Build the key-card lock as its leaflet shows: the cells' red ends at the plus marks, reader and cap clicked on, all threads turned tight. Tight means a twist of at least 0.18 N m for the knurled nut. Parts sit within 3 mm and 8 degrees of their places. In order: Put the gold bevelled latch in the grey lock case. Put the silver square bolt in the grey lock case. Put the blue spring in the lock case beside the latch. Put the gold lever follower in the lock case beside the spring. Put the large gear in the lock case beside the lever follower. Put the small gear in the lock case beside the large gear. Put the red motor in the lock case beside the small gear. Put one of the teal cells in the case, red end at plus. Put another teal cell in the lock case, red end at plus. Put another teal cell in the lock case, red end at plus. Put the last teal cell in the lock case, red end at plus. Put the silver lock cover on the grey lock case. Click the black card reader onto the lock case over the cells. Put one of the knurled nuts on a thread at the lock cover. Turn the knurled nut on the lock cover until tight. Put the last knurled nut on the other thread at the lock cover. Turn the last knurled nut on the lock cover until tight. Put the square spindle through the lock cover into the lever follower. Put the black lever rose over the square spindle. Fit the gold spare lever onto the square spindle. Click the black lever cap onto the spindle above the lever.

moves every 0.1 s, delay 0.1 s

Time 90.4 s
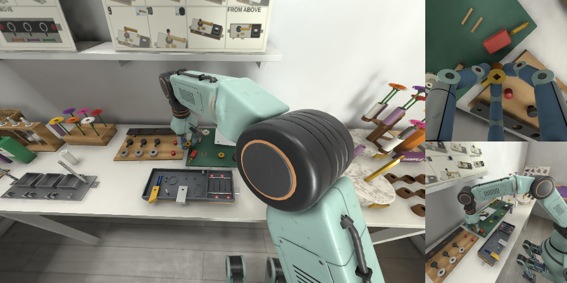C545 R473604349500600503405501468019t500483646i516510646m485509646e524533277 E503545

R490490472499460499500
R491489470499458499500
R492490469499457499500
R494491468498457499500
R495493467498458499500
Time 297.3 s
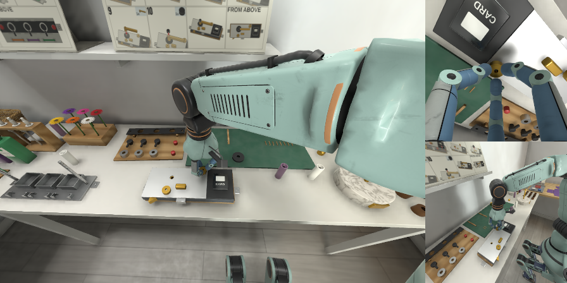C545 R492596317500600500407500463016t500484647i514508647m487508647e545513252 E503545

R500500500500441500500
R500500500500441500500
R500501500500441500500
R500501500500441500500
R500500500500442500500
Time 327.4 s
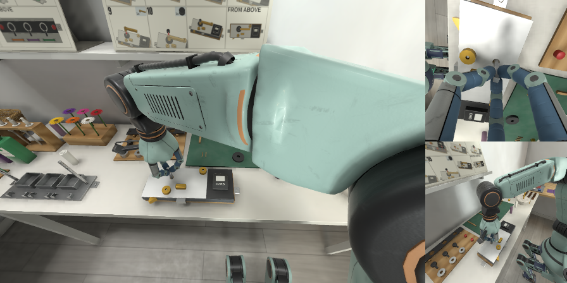C545 R466592311499600501529499596005t500491646i509505647m491506646e534517257 E503545

R500504500
R500503500
R500503500
hold
hold
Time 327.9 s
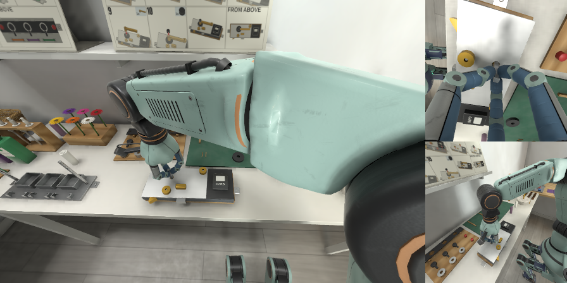C545 R466594311499600501529499596005t500491646i509505647m491506646e534517257 E503545

hold
Rt500503498i493496496m505498497
Rt500501500i499500500m501500500
Rt500498500i502501500m498501500
Rt500497500i503501500m497502500
hold
Rm499501500
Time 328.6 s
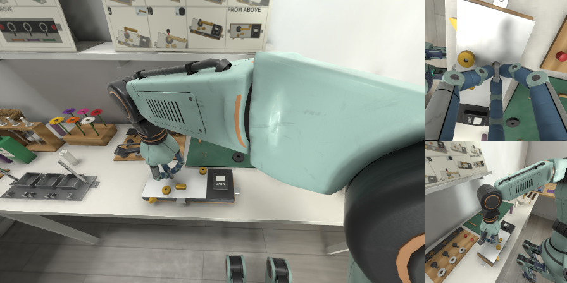C545 R466594311499600501529499596011t500487646i512507647m488507646e534517257 E503545

R500497500t500498500i501501500
R500492500
R500489500m499500501
R500488500
R500491500
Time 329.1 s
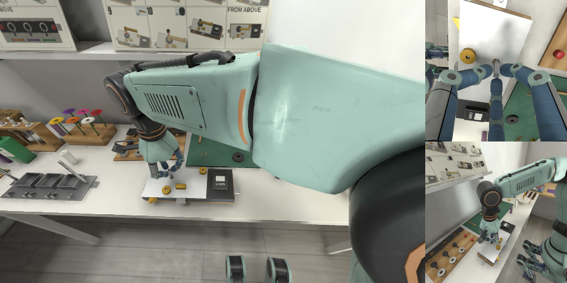C545 R466590311499600501529499596014t500485646i513508647m487508647e534517257 E503545

R500496500
hold
hold
R508498503499501500500t500493501i505503500m495503500
R518497506499504500500t500481501i516509500m485509500
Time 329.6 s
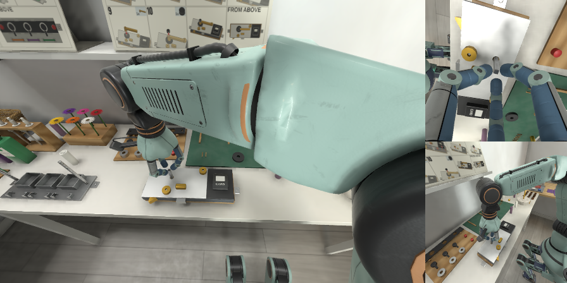C545 R467588312499600501530500595016t500484646i514508647m486508647e535516257 E503545

R526499509499508500500t500479500i518510500m482510500
R531502512500510500500i514508500
R536506517500513499500
R540508519500516499500
R543511521499518499500
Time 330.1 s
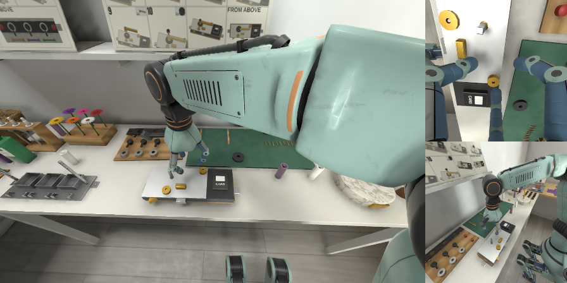C545 R485590320499600500550501587057t500463646i531518647m469518647e542515255 E503545

R544513523500518500500
R545516524500518500500
R545516523500519499500
R543516522500518499500
R541517521501516499500
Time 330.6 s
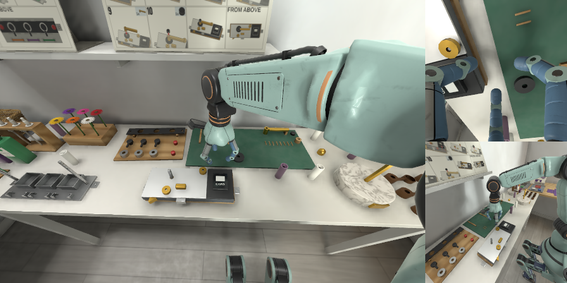C545 R509598332499600499576502565057t500463646i532518647m468518647e546515257 E503545

R537516519501514499500
R532514517500512499500
R526511514500509499500
R520509510501506499500
R511505505
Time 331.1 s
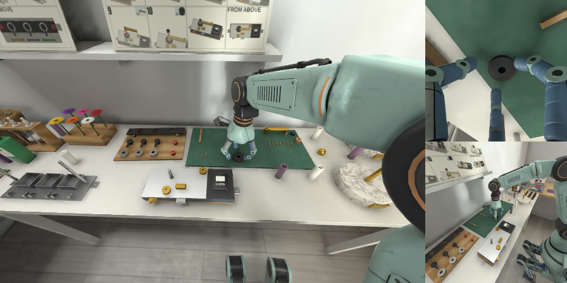C545 R525605340499600499588501548057t500463646i532518647m468518647e548517261 E503545

hold
hold
hold
R500501500
R499504499
R499507499
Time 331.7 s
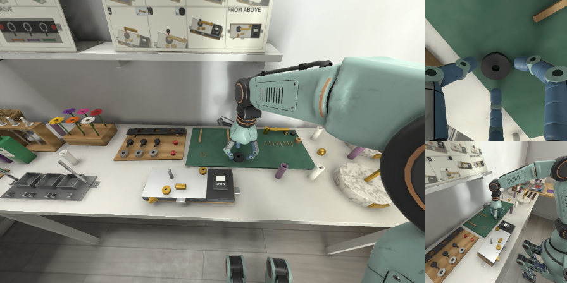C545 R526606341500600500588500548057t500463646i532518647m468518647e548517261 E503545

R500508499
R500507500
R500506500
R500505500
R500504500
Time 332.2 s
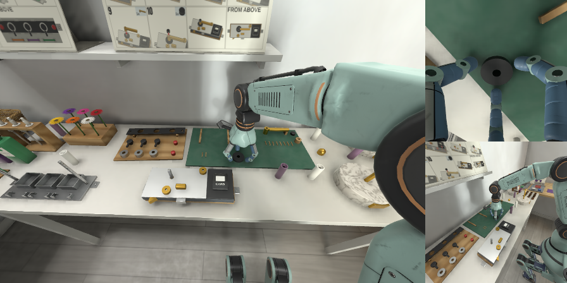C545 R526610341500600500588500548057t500463646i532518647m468518647e548517262 E503545

hold
hold
Rt500504500i495497500m505497500
hold
Rt500504500i495497500
Rt500504500i495497500m505497500
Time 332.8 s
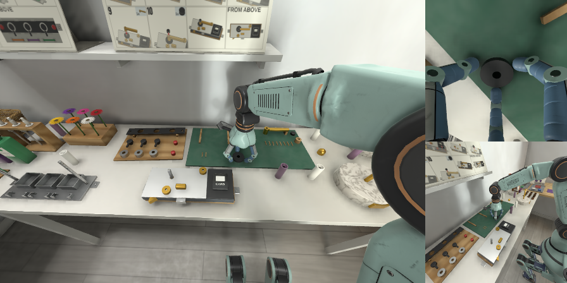C545 R526611341500600500588500548049t500467646i528516647m472516647e548517262 E503545

Rt500504500i495497500m505497500
Rt500504500i495497500m505497500
Rt500499500i499499499m501499499
Rt500503499i494497498m506497498
Rt500507498i489494496m511494496
Rt500511497i486493495m514493495
Rt500510497
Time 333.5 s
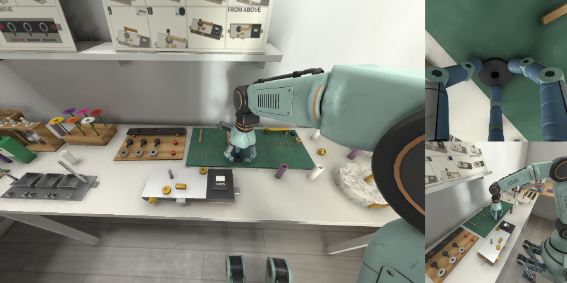C545 R526611341500600500588500548040t500471646i524513647m475514647e548517262 E503545

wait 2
R500498500
R500496500m513493495
R500493500
R499490500
R492487497500499500500
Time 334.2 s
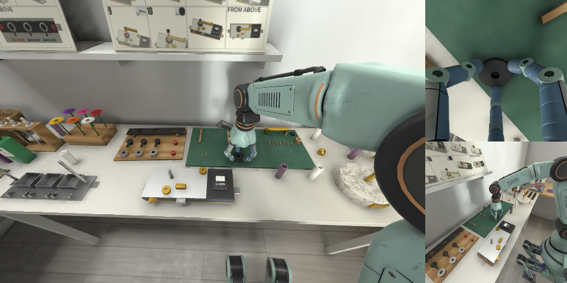C545 R526608341500600500588500548040t500471646i524513647m475514647e548517262 E503545

R484485492500497500500
R475484488500495500500
R469482485499493500500
R463481483499491500500
R460481482500490500500
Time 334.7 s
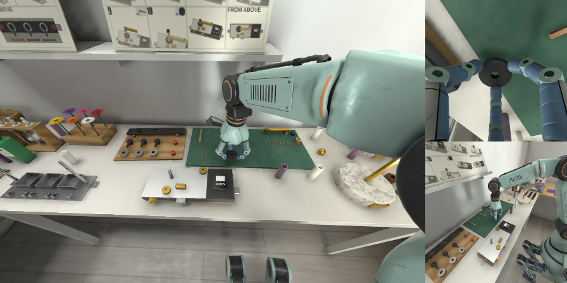C545 R514600335500600500583500555040t500471646i524513647m475514647e546515257 E503545

R457482480500488501500
R456482479499487501500
R455483479499488501500
R454485479499488501500
R456487479500488501500
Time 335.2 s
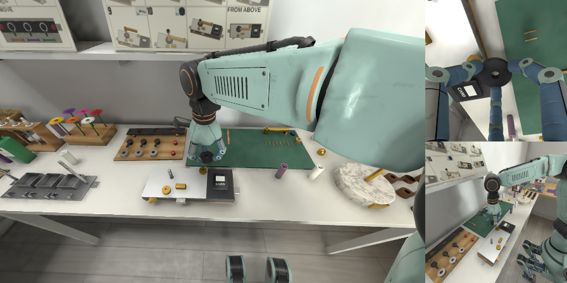C545 R490590323500600500569500573040t500471646i524513647m475514647e542515256 E503545

R459490481500489501500
R463494482499490500500
R468497485499492500500
R475501488500495501500i487495495m513492495
R482503491500497501500
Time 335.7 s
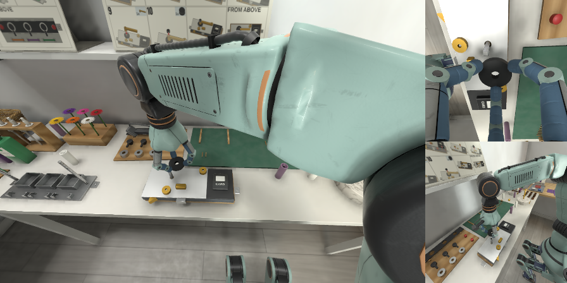C545 R470586314500600499554500584040t500471646i524513647m475514647e534517257 E503545

R490503495
R496501498500499500500
hold
hold
hold
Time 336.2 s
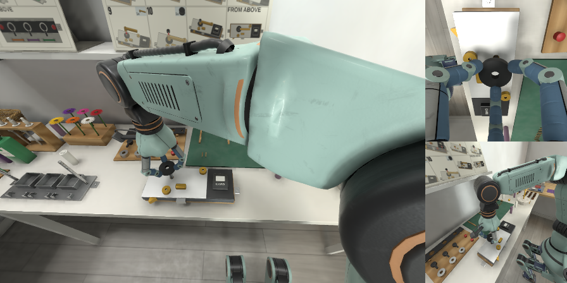C545 R466587312500600500552500585040t500471646i523513646m475513647e533517257 E503545

hold
R500502501
R501503501
R501503501
R501503501
R500504500
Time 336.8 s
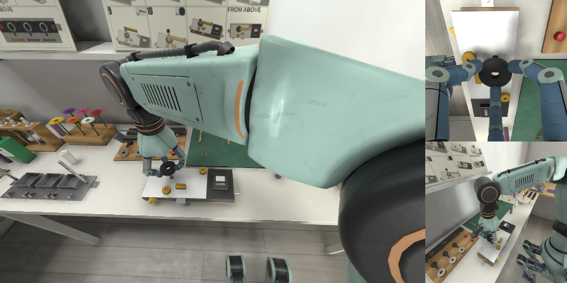C545 R466588312500600500552500585040t500471646i523513646m475513647e533517258 E503545

R500505500
R500505500
R500505500
R500505500
R500505500
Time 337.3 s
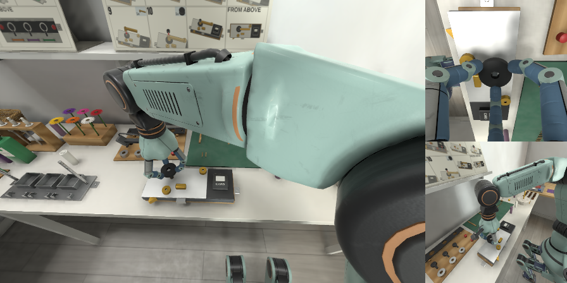C545 R466591312500600500552500585040t500471646i523513646m475513647e533517258 E503545

R500505500m514494495
R500505500
R500505500
R500506500
R500506500
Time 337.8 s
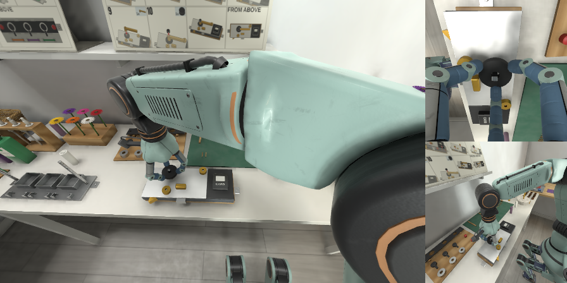C545 R466594312500600500552500585040t500471646i523513647m475514647e533518258 E503545

R500505500
R500504500
R500505500
R500505500
R500505499
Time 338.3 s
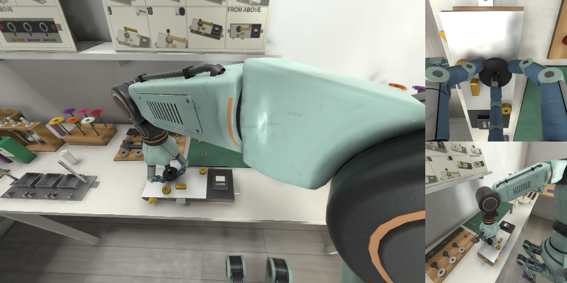C545 R466596312500600500552500585040t500471646i523513647m475514647e532518259 E503545

R500505499
R500505500
R500505501
R500505500
R500504500
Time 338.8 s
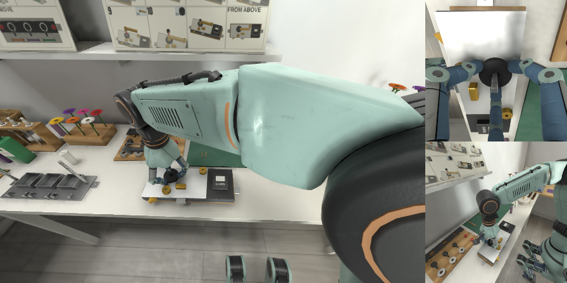C545 R466599312500600500552500585040t500471646i523513647m475514647e532518259 E503545

R500502500
R500501500
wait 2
Rt500505499i494497498m507496498
Rt500499500i499500500m501500500
Rt500498500i502501500m498501500
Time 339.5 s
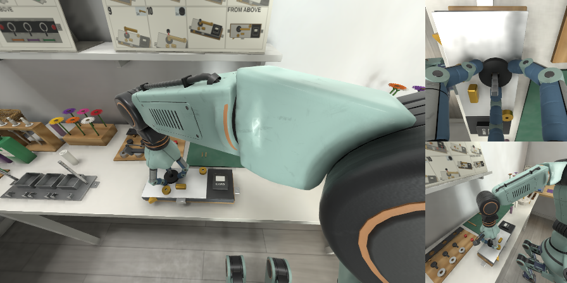C545 R466600312500600500552500585041t500471646i524514647m475514647e532518259 E503545

Rt500496500i503502500m496502500
Rt500496500i504502500m496502500
hold
Rt500499500
Rm498501500
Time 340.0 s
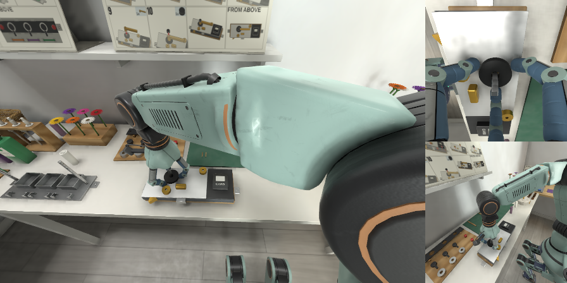C545 R466600312500600500552500585051t500466647i528516647m471516647e532518259 E503545

R500497500i501501500
R500492500
R500485500i502501500
R500479500
R500478500
R500482500
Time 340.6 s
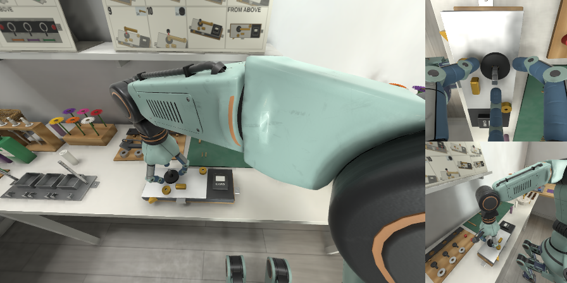C545 R466593312500600500552500585053t500466647i530517647m470517647e533517258 E503545

R500489500
hold
hold
hold
R507498502500499500500t500511500i490495500m510495500
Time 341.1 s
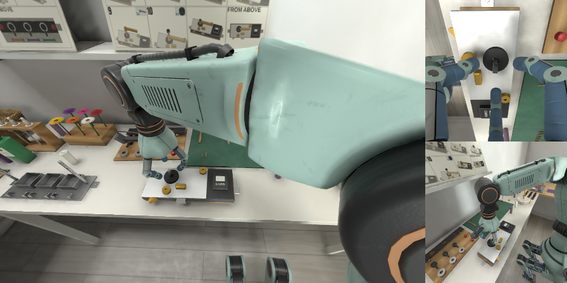C545 R466589312500600500552500585053t500466647i530517647m470517647e533517258 E503545

R515496504500498500500t500503499i495497498m505497498
R521497507500496501500t500503500i496498500m504498500
R525500511500494501500t500501500i499499500m501499500
R530504516500492500500t500506499i494497499m506497499
R534508520500490500500t500504500i496498500m504498500
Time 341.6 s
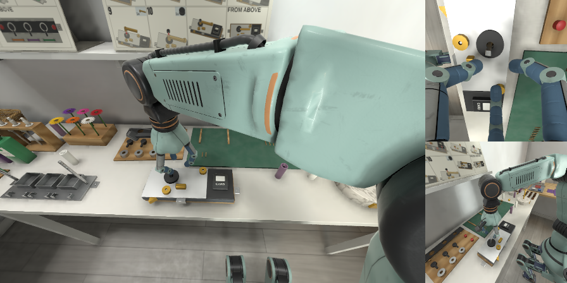C545 R476588316499600500546501589040t500472646i524514647m475514647e539515256 E503545

R537511525501488501500t500501500i498499499m502499499
R539514528502488501500t500504499i494497498m506497498
R541517530502487501500t500501500i499499500m501499500
R543518532502485502500t500504499i495497499m505497499
R546519534503484502500t500498501i503501501m497501501
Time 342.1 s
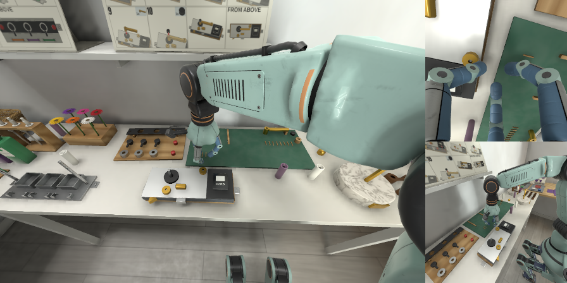C545 R497595331496600501524500597028t500477646i519511645m481511645e544516258 E503545

R546519534504484502500t500502499i497499499m503499499
R546519535504484502500t500499501i503502501m497502501
R546518536505484503500
R546516536505484503500
R545513535505484503500
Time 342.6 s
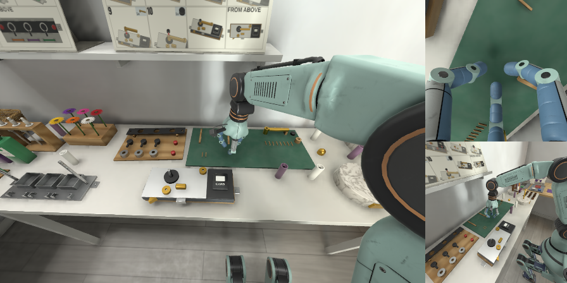C545 R522605350489599505494494600030t500477646i520511646m480512646e548520267 E503545

R543509534505485502500
R542505534505485501500
R539498533503486500500
R536493531502487499500
R532487528501489497500
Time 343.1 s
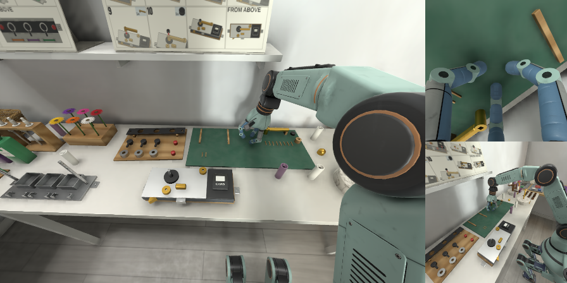C545 R544607369483598508467487594031t500477647i520512646m480512646e555530280 E503545

R528484524499490495500
R526485518498491493500
R525488513497493492500
R521493506496496491500
R516499502497497492500
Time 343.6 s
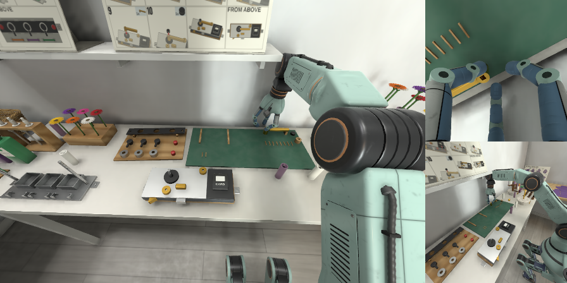C545 R560600379493600502451494587031t500477646i520512646m480512646e558541292 E503545

R508500501498498495500
R503500500499500498500
hold
hold
R500503500500501499500
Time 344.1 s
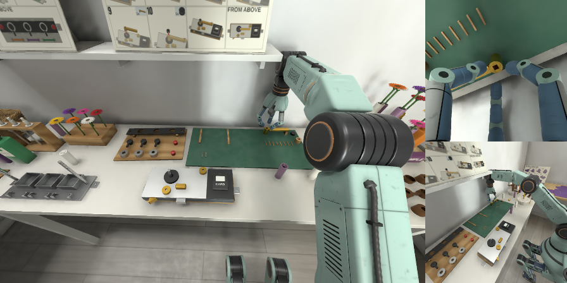C545 R563600379499600500449500586031t500477646i520512646m480512646e558543293 E503545

R500506499500502499500
R499509499
R500510499
R500511500
R500509500
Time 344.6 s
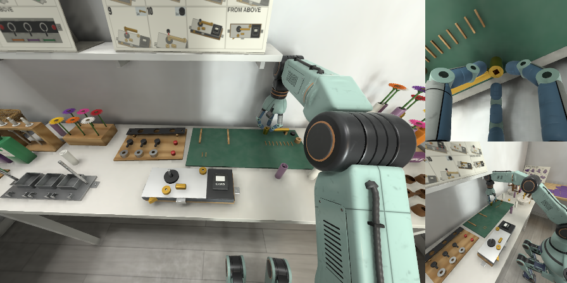C545 R563604379500600500451500587031t500477646i520512646m480512646e557542292 E503545

R500507500
R500505500
hold
hold
hold
